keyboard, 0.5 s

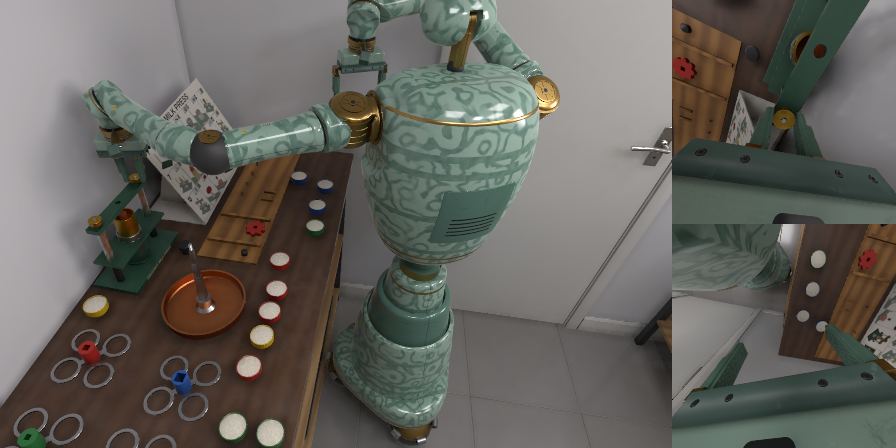R 81 518 1092, 2 100 0, -96 2 -28, 110. L -485 670 902, 2 100 3, -100 2 -4, 28. Base. Camera 892, 3 67 74, 100 -4 0

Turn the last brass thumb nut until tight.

L> e43 x12
